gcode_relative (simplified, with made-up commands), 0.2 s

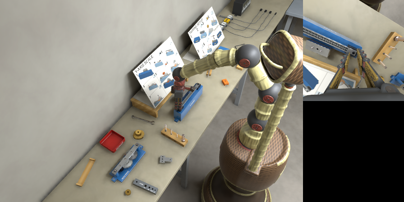R 518 22 124, 2 0 -100, -40 92 -1, 26. Base. Camera 13 1050 1472, 38 -54 -75, -86 -51 -7

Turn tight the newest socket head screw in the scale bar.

G91 G1 X-2.0 Y1.9 Z-0.2 A-0.1 B0.5 C25.1 S25.6
